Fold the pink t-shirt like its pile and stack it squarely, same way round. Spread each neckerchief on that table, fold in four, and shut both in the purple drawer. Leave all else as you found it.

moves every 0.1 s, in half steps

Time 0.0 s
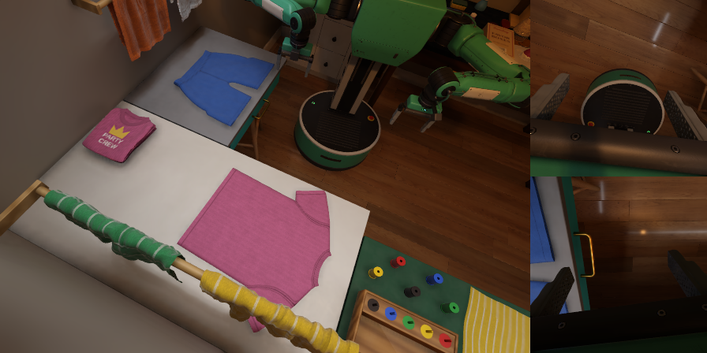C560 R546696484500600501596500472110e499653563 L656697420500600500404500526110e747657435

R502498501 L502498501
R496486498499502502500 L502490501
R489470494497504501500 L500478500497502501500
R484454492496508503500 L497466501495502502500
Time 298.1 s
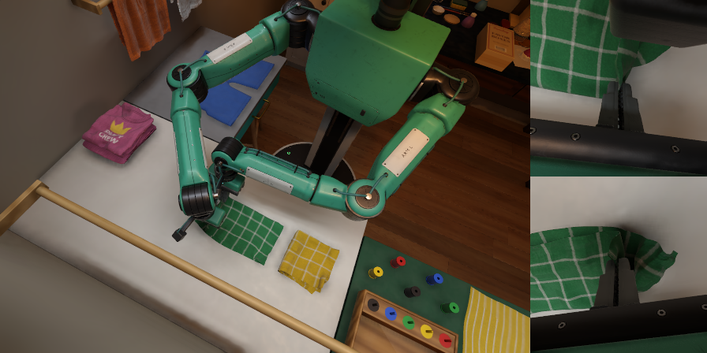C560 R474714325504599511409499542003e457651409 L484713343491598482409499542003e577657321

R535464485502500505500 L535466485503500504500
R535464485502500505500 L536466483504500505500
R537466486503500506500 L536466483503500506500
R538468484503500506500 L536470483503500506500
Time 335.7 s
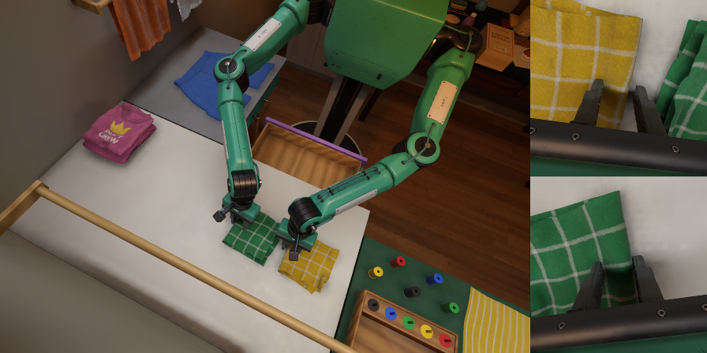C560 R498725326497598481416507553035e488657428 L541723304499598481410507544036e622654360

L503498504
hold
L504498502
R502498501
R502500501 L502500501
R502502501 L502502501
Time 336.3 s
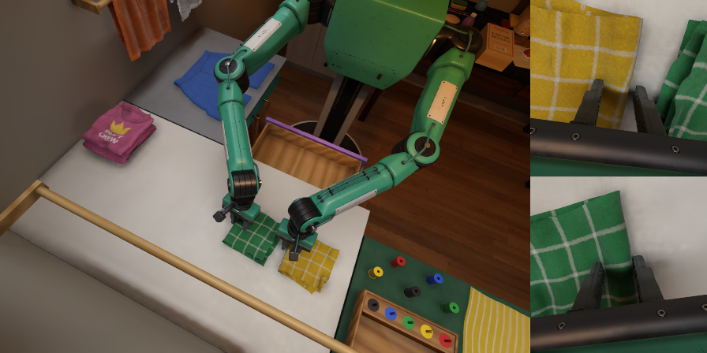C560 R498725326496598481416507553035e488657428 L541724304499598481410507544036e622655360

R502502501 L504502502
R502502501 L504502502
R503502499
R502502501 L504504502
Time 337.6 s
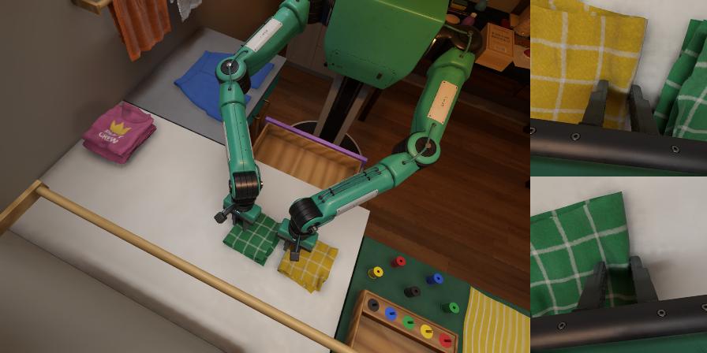C560 R498726325496598481416506553028e489657427 L541724304498598481410506544025e622655360

R504502500498500499496
hold
hold
R504502500500500500496 L507502499500500500490
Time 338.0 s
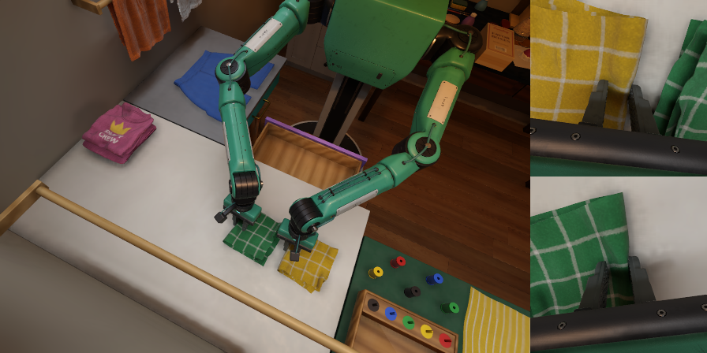C560 R498726325496598481416507553021e489657427 L541724304498598481410506544025e623655360

R505502498 L510502498
R508500498500500500496 L511502497
hold
R502500501500500500497
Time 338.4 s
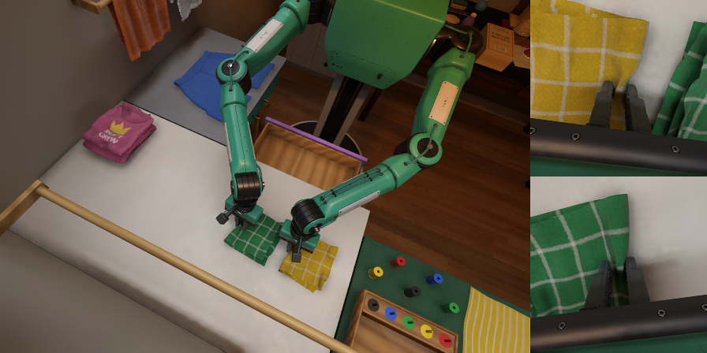C560 R499725325496598481416507553015e490657427 L542724303498598481410506544015e624655360

hold
hold
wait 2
R501502503500500500496 L504502500498500499492
R503502499 L507502499498500499492
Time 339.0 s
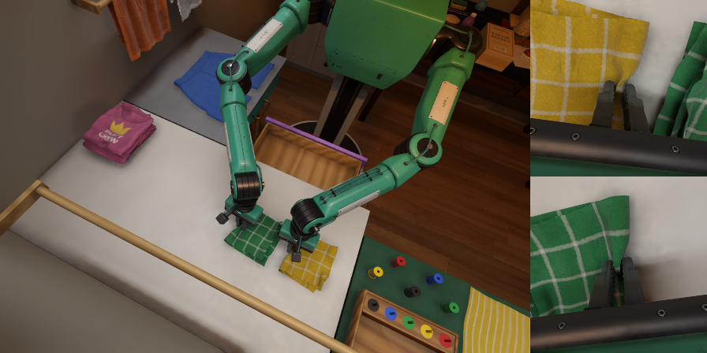C560 R500725325496598481415507553011e490657427 L543724303498598481410507544009e623655360

R505502498500502500497 L510502498500500500494
hold
R502502501500500500497
hold
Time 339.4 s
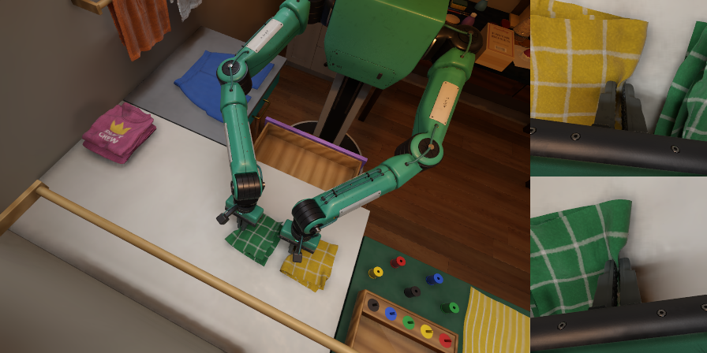C560 R500725324496598481416507553005e490657426 L543724303498598481410507544008e624655359

hold
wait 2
R504494502502500501500 L506496501
R506486501503500504500 L509488500501500503500
R510478498503498504500 L510480498
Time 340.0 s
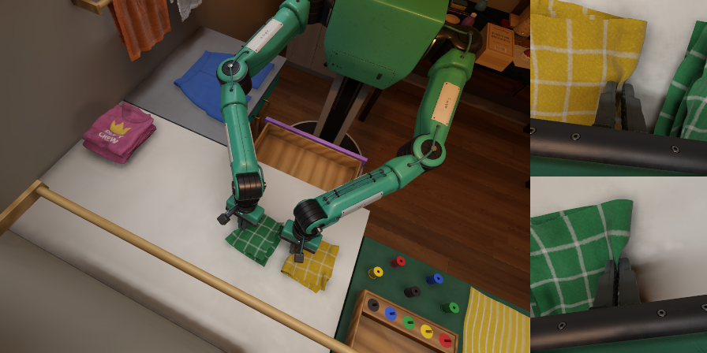C560 R500724324496598482416506553004e490656426 L544723303498598481410506544008e626655358

R512472499503498504500 L512472499503500504500
R512466502503498504497 L513468500
R513464500503498504500 L515468501501500503500
R514460499503498504500 L518462500501500503500
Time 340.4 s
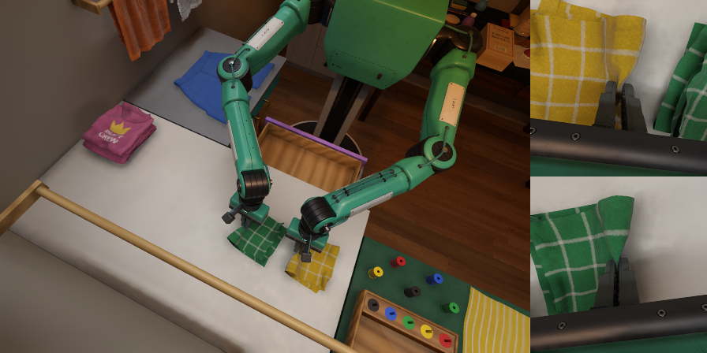C560 R503717324493598484415503552003e491653424 L547716302495598482410504544008e631653356

R519456499501498503506 L521458500503500504500
R521450500502498501500 L523452499
R523448499504496502500 L525448500504498502500
R526446498504496502500 L527444501e524472488
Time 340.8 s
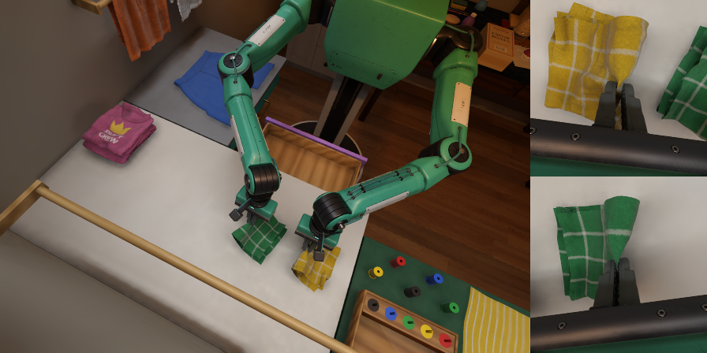C560 R507707323492599485413500550003e492648422 L551706302494599484410501543008e638649352

R525444500502496501500 L528444499502498501500
R526446502502496501500 L526446502502498501500
R524452506502496501500 L524452506
R523458512503496499500 L525458513503500499500
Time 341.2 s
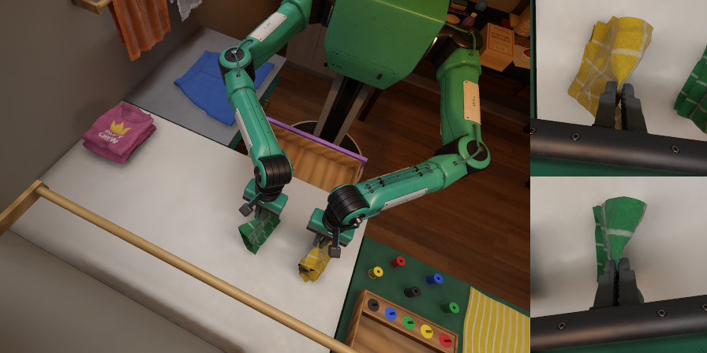C560 R512697323492599486412499548003e493642421 L556696302493599485409500542008e645644350

R520460518 L524462519
R523464526503498499500 L524464524503500499500
R525468529501496498500 L525468529
R523472533 L526472532
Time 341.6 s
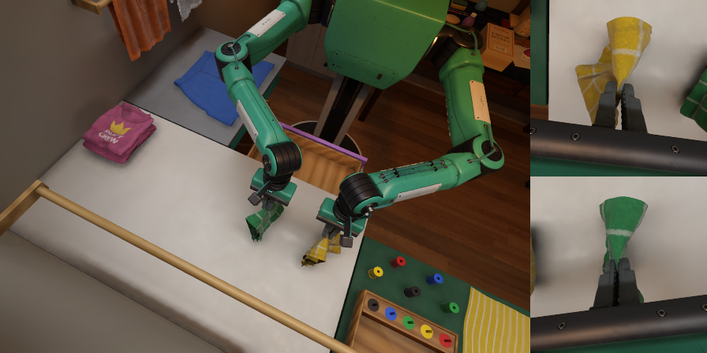C560 R518689328493599487411500545003e490639422 L562688307494599486409500542008e651641348

R522474535502498501500 L522474535
R522478535503498499500 L521478534503500499500
R518482530501498498500 L519482528
R510490519 L511490517e510492498
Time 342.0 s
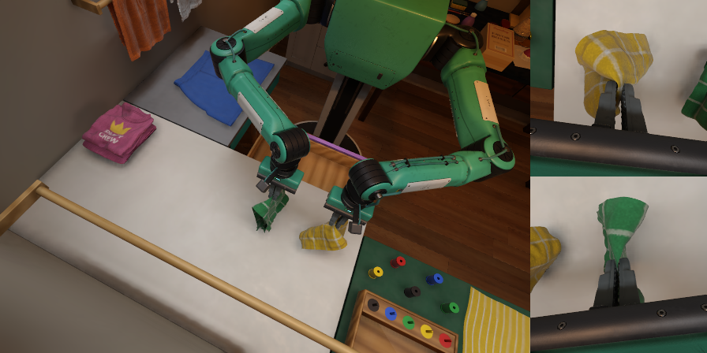C560 R522684335494599488410500544003e486638425 L566683314494599487409500542008e657641347

R505496507
hold
L502498501
hold
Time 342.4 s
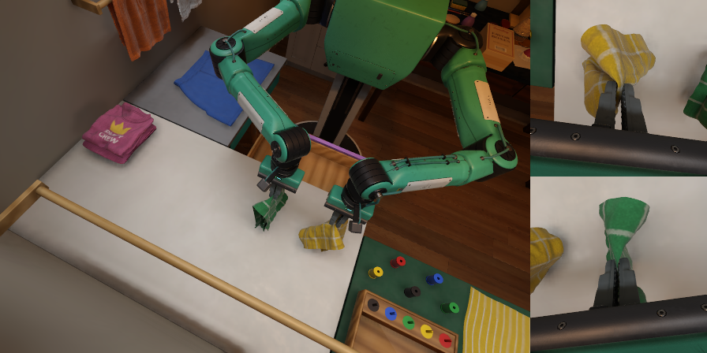C560 R522684335494599488410500544003e486638426 L566683314494599488409500543008e658640347

hold
hold
hold
hold
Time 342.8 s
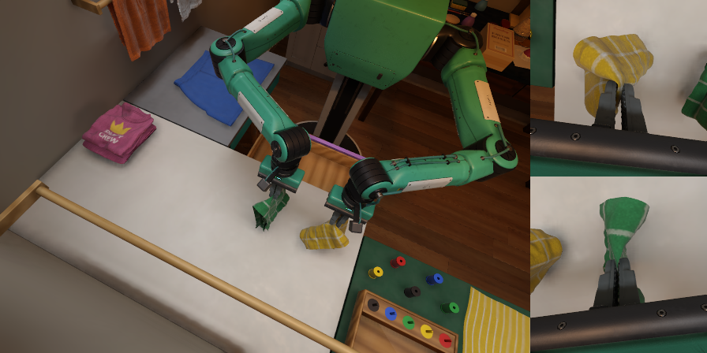C560 R522684335494599488410500544003e486638426 L566683314494599488409500542008e658640347

hold
hold
hold
hold
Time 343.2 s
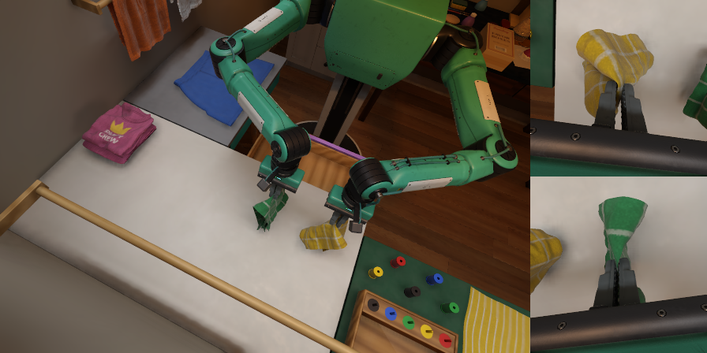C560 R522684335494599488410500544003e486638426 L566683314494599488409500542008e658640347

hold
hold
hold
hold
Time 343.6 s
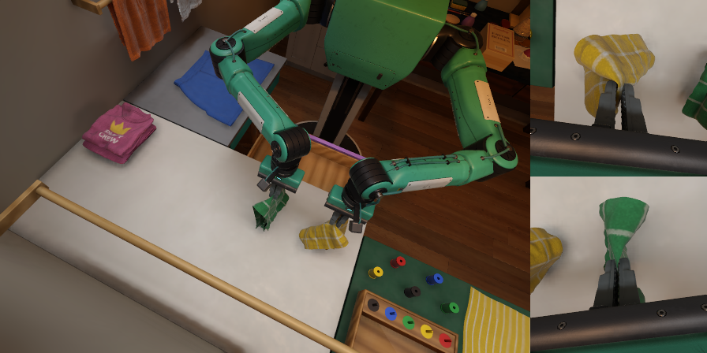C560 R522684335494599488410500544003e486638426 L566683314494599488409500542008e658640347

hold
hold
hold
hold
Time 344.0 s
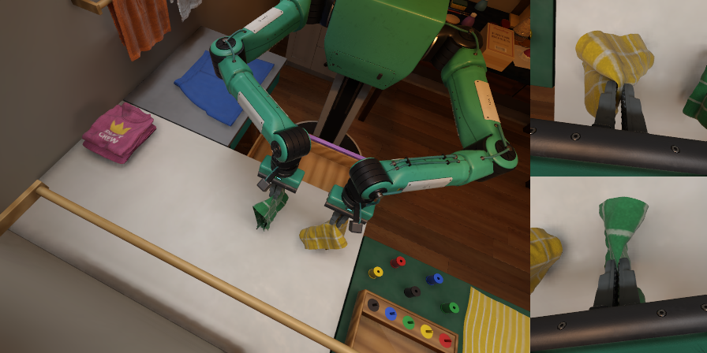C560 R522684335494599488410500544003e486638426 L566683314494599488409500542008e658640347

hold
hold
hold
R508496515 L507496517
R515494531503500499500 L514494533501500498500
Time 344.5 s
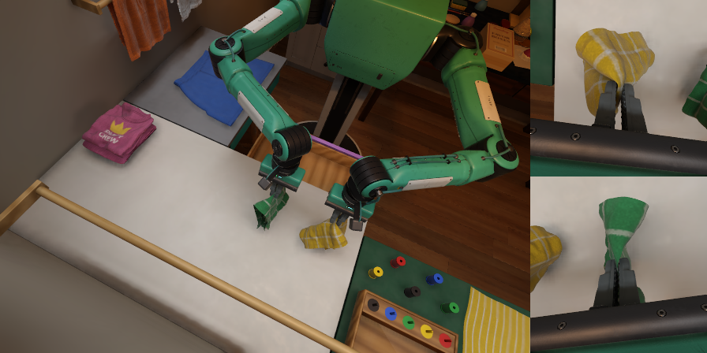C560 R523684337494599488410500544003e486638426 L567683316494599488409500542008e659640347

R521494541 L520492540
R522494544503498499500 L520492543503500499500
R523494546503498499500 L521494545
R525494547504498497500 L523494551504500497500
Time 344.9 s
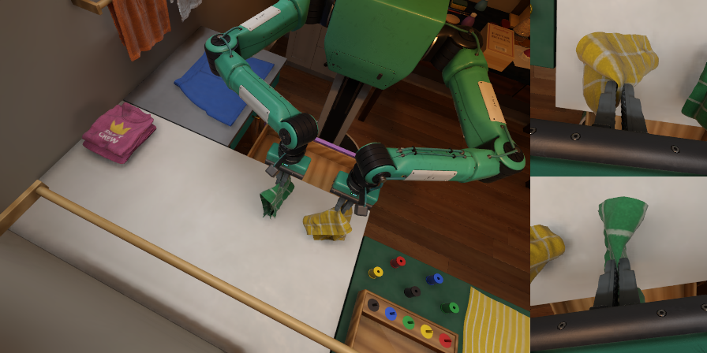C560 R528683346494599490410499543003e482639430 L572682325495599489409500542008e664640347

R527496551 L525496554504500497500
R526496553503500499500 L525496554504500497500
R527496555503500499500 L524496556504500497500
R528496558504500497500 L526494557503500499500e522500501
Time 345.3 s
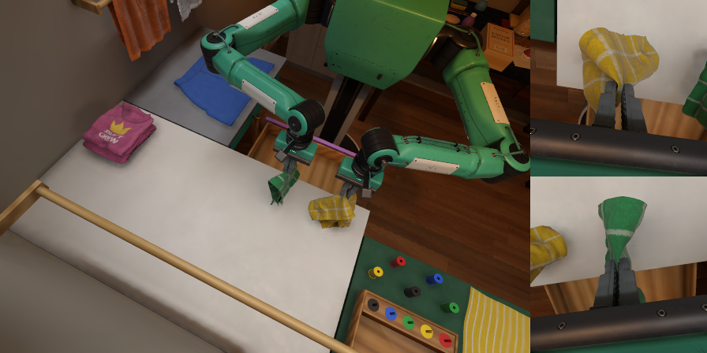C560 R533683357496600491410500543003e479639433 L577681337496600491409501542008e669642347

R528498558 L528496558503500499500e522498501
R530498559 L527496560
R527498560 L527498560
R528498562 L528498562
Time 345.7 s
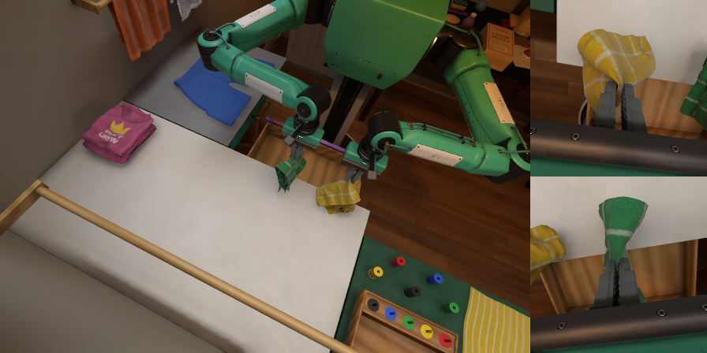C560 R539682370496600492410500543003e476641437 L583681350497600492409500542008e675642347

R530500563 L530500563
R529504565 L530502566
R529506565 L530504566
R527506564 L528504562
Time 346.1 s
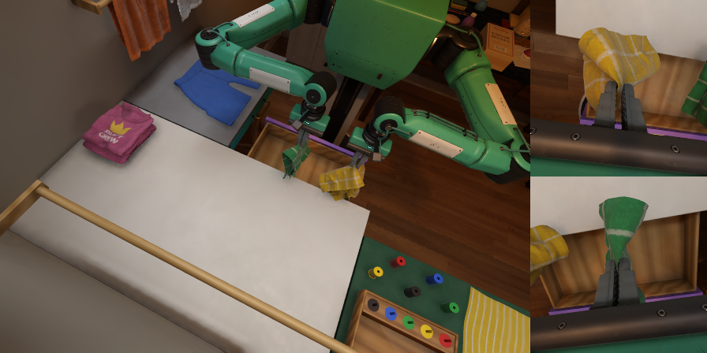C560 R546684384496600492410500543003e473642441 L589682364497600492409500542008e679644348

R526506562 L526506562
R524508556 L524508558e506502501
R521510550 L521510550
R518512543 L519512542
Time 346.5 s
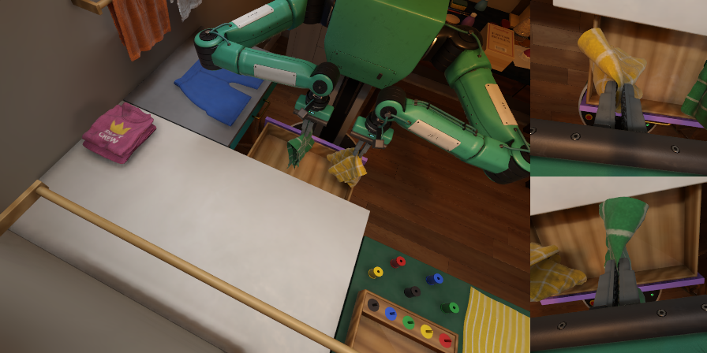C560 R551686395496600492410500543003e472644443 L594684375496600492409500542008e680645348

R515518535 L517520536
R514528530 L513528532
R509536525 L509534525
R506542523500498500500 L508540523502500501500
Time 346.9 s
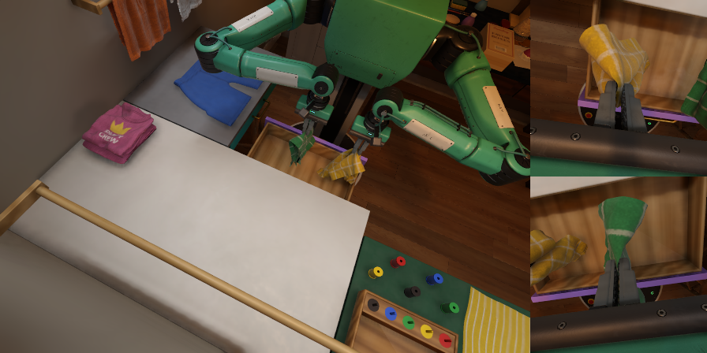C560 R553691401496600493410500543003e472648444 L596690381497600492409500542008e681649349

R504542518 L506542519
R504540514 L504540514
R502536508 L502536508
R500532504e498512508 L500532504
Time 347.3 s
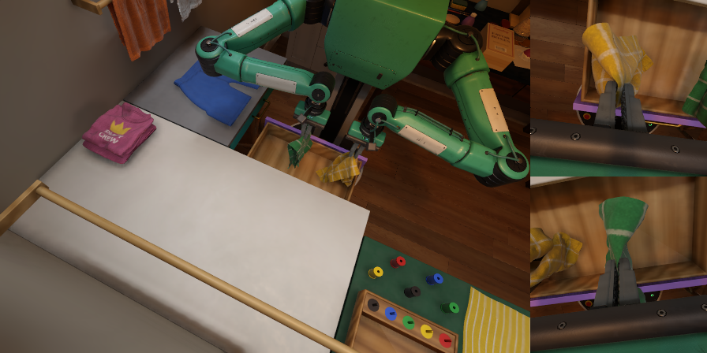C560 R553701404496600493409500542003e472654446 L597700384496600493409500542008e682654350

R501528503 L500528504
R501526503 L500526504
R501524503 L500524504
R499522502 L499522502
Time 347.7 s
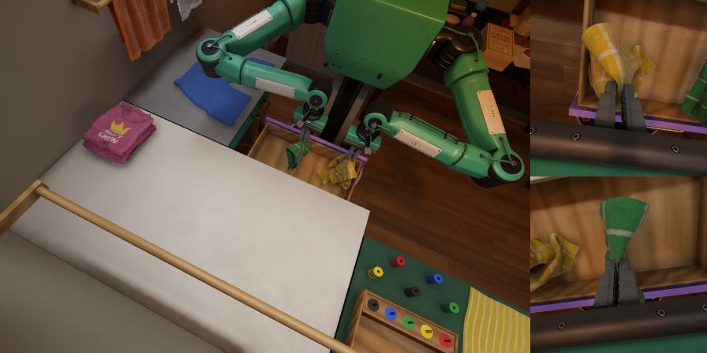C560 R553707404496600492409500542003e472656447 L596706384496600493409500542008e682658351

R499520502 L501520503
R501516503 L501516503
R501508503 L501508503
hold
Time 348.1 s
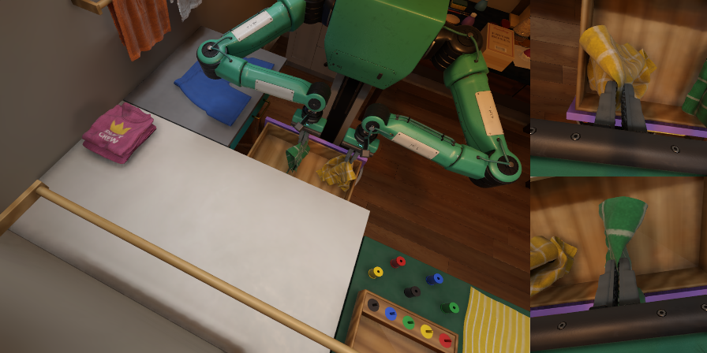C560 R553710404496600492409500542003e472658448 L596709384496600493409500542008e683660352

L500498500
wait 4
L499500502
hold
hold
hold
L502498501
hold
R500502500
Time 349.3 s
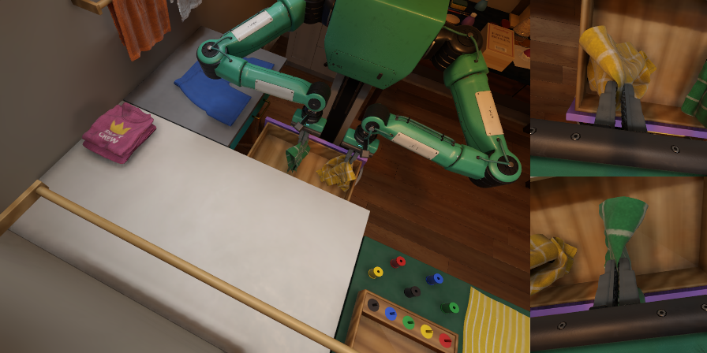C560 R553710404496600492409500542003e472658448 L596709384496600493409500542008e683660352

R497508501
R495514502
R494518503
R491520504501502498500
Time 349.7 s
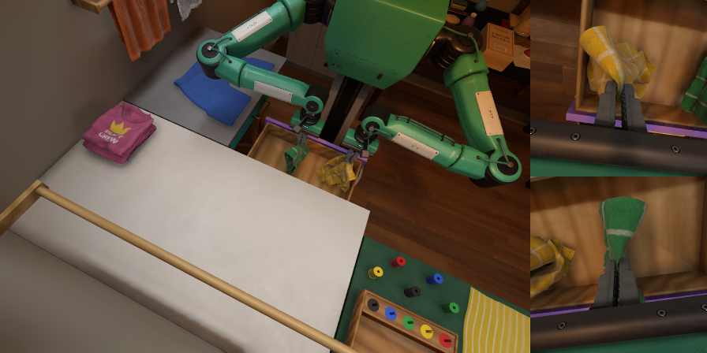C560 R552713404496600493409500542003e471659450 L596709384496600493409500542008e683660352

R488522505
R485526508
R480530512
R475534514
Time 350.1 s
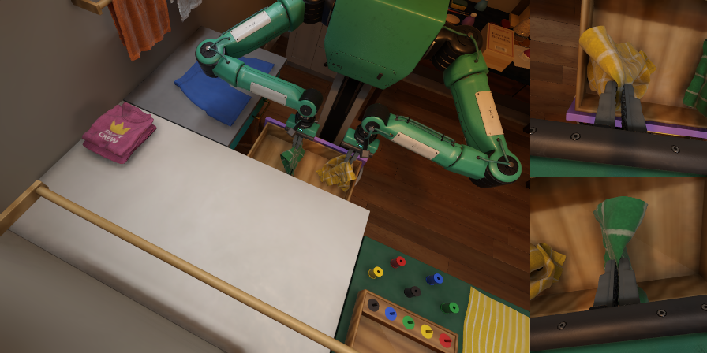C560 R549719406497600493410500543003e469662455 L596709384496600493409500542008e683660352

R472534514
R472534514
R472534514e488502530
R472534514e488500530
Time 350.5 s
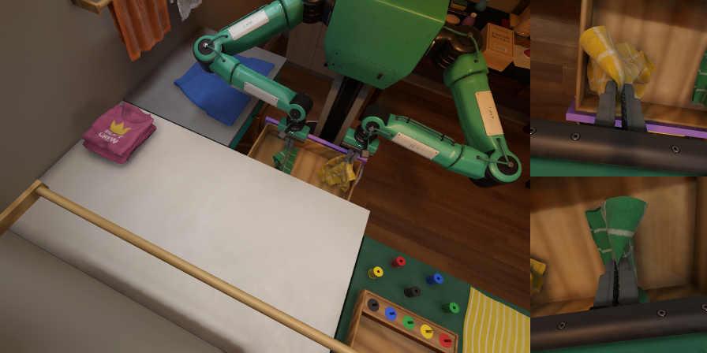C560 R542727408497600493410500543003e466663462 L596709384496600493409500542008e683660352

R471534516
R471536516
R471534516
R472532514
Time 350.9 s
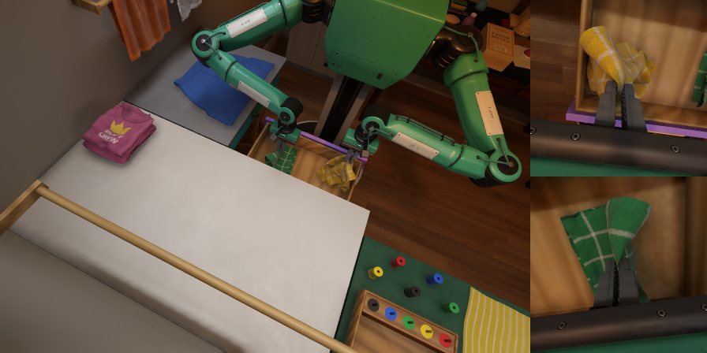C560 R536735412497600493409500543003e464664470 L596709384496600493409500542008e683660352

R472532514
R473532513
R475530514
R477526513
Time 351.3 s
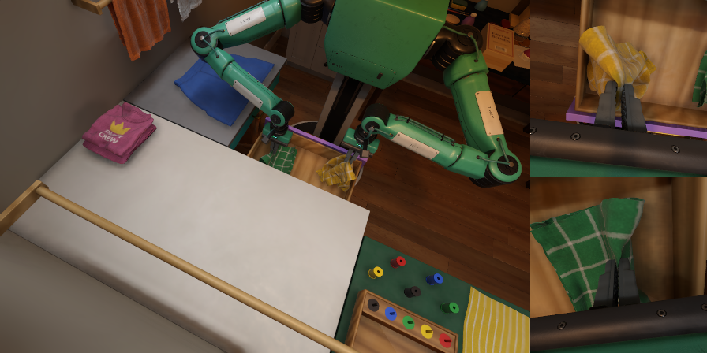C560 R530743414497600493410500543003e462665476 L596709384496600493409500542008e683660352

R478522511
R481518510
R484514509
R485512508
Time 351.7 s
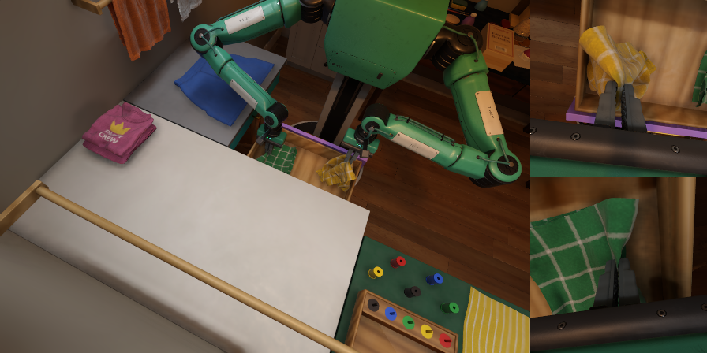C560 R525747417497600493410500543003e462665481 L596709384496600493409500542008e683660352

R486510509
R492506507
hold
hold
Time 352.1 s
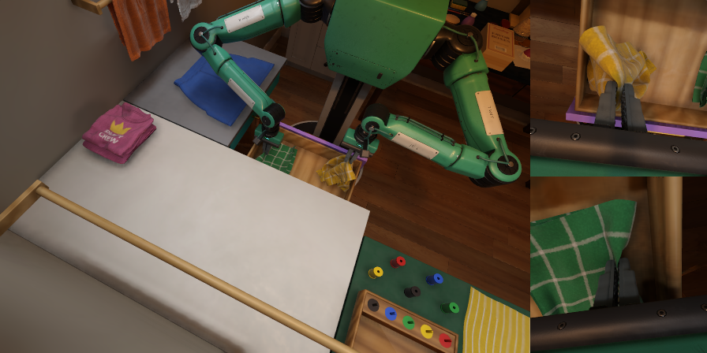C560 R523749418497600493410500543003e461665483 L596709384496600493409500542008e683660352

R502498501499500502527
Re500496491
hold
hold
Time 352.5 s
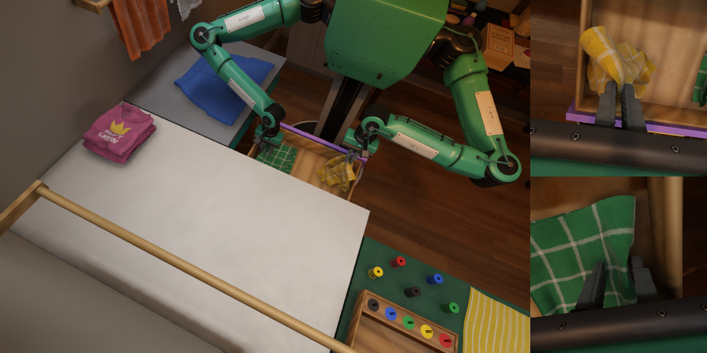C560 R523749418496600493410500543030e461664482 L596709384496600493409500542008e683660352

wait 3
R500496500
R500494500
R502488501
R502482501
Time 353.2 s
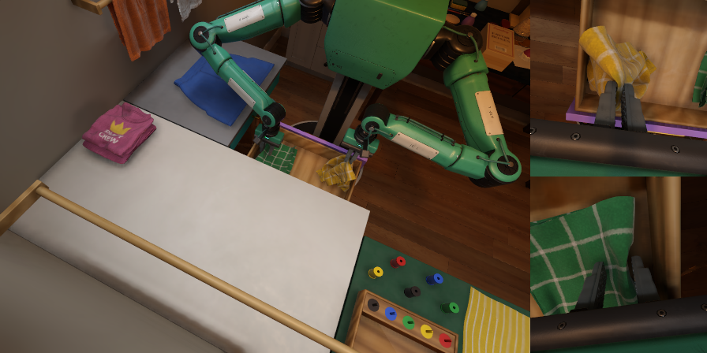C560 R523748417496600493410500543030e461664482 L596709384496600493409500542008e683660352

R502474501
R504468500
R510458498
R514448494
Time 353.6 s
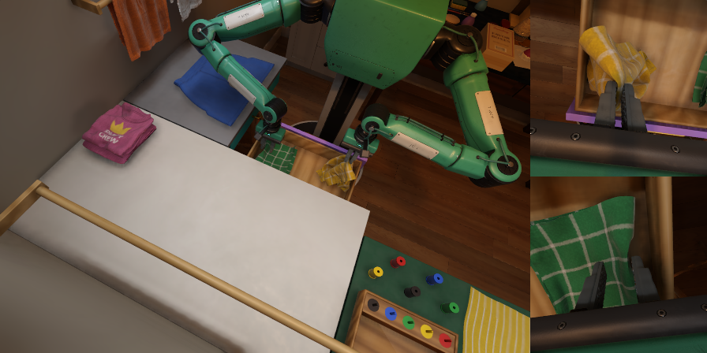C560 R524741417497600492410500543030e460662482 L596709384496600493409500542008e683660352

R520444492
R523444492
R525450491502498501500e502482467
R527456487
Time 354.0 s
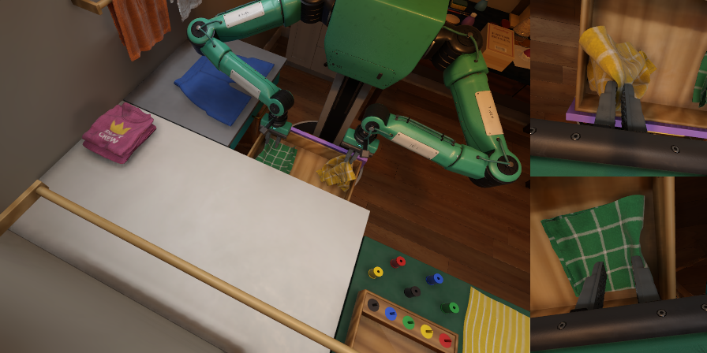C560 R528729415496600493409500542030e460658477 L596709384496600493409500542008e683660352

R534458484
R537458481
R544462478
R547464475
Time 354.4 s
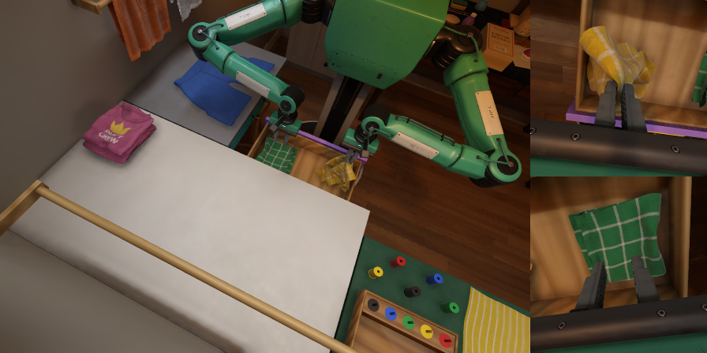C560 R536721411496600493409499542030e463657468 L596709384497600493409500542008e683660352

R549466472
R548470474
R532482483
hold
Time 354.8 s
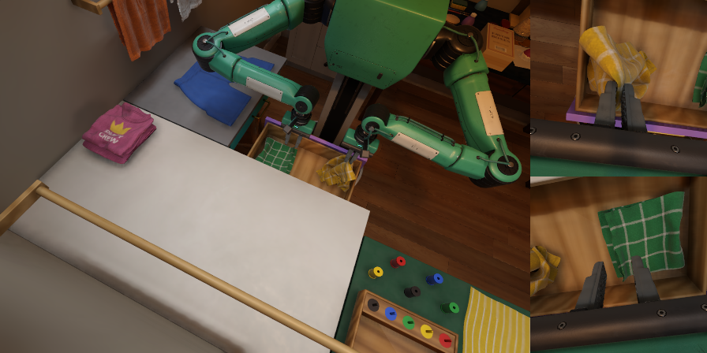C560 R545715405496600493409499542030e467658456 L596709384496600493409500542008e683660352

R501498503
hold
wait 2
R502500501
R500500500
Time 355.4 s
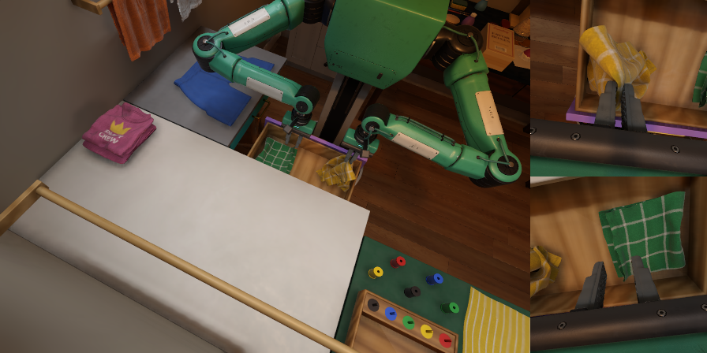C560 R545715405496600493409499542030e468658456 L596709384496600493409500542008e683660352

R500500500
hold
hold
L502486501
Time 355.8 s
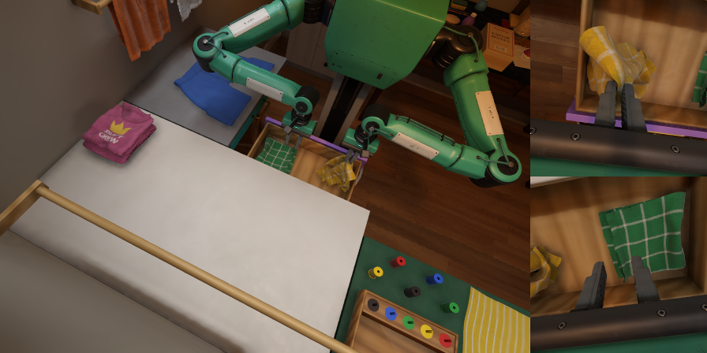C560 R545715405496600493409499542030e468658456 L596709384497600493409500542008e683660352

L502474501
L502466501
L502464501
L502462501
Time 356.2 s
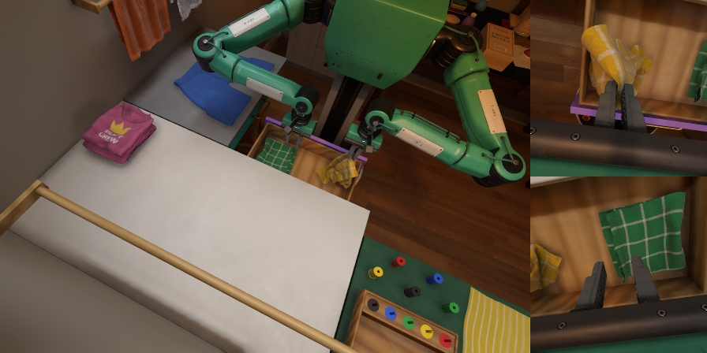C560 R545715405496600493409499542030e468658456 L596703384496600493409500542008e682657351

L504462502
L504466502e497474494
L502472501e498480495
L502482501
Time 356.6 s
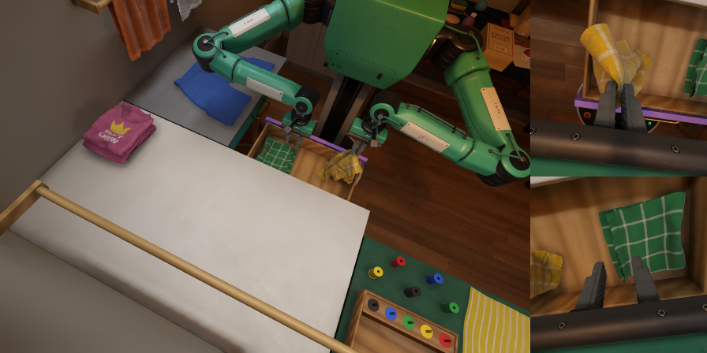C560 R545715405496600493409499542030e468658456 L597695384496600493409500542008e682652350

hold
L502498501
hold
hold
